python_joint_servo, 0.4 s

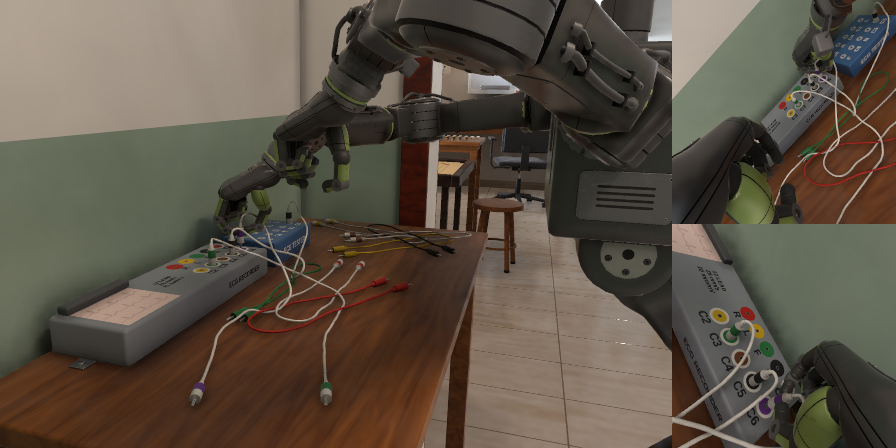R joints 82 18 -88 78 54 -55 37, 616 5 75, 13 -3 -99, 85 52 9, 1, tips 17 34 107, 19 55 110, 7 45 63, -10 43 56, -22 42 51. L joints 125 65 -110 135 77 -67 59, 397 197 198, 0 0 -100, -97 26 0, 13, tips 18 -27 106, 17 -67 107, 6 -43 74, -10 -40 66, -21 -39 59. Torso joints 337. Base. Camera 133 888 333, 31 -92 -23, -95 -32 1
right.servo_j([1.431, 0.321, -1.531, 1.368, 0.945, -0.953, 0.643])
right.gripper.move(0.001)
right.move_thumb(0.017, 0.034, 0.107)
right.move_index(0.019, 0.055, 0.110)
right.move_middle(0.007, 0.045, 0.063)
right.move_ring(-0.010, 0.043, 0.056)
right.move_little(-0.022, 0.042, 0.051)
left.servo_j([2.186, 1.142, -1.925, 2.361, 1.351, -1.172, 1.027])
left.gripper.move(0.013)
left.move_thumb(0.018, -0.027, 0.106)
left.move_index(0.017, -0.067, 0.107)
left.move_middle(0.006, -0.043, 0.074)
left.move_ring(-0.010, -0.040, 0.066)
left.move_little(-0.021, -0.039, 0.059)
torso.move(0.337)
base.move(0.000, 0.000, 0.000)

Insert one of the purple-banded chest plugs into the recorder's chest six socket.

right.servo_j([1.423, 0.320, -1.534, 1.363, 0.938, -0.946, 0.644])
right.gripper.move(0.000)
right.move_thumb(0.019, 0.053, 0.094)
right.move_index(0.023, 0.033, 0.093)
right.move_middle(0.007, 0.044, 0.063)
right.move_little(-0.021, 0.041, 0.052)
left.servo_j([2.185, 1.141, -1.925, 2.358, 1.351, -1.171, 1.026])
left.move_index(0.017, -0.066, 0.107)
left.move_middle(0.006, -0.044, 0.074)
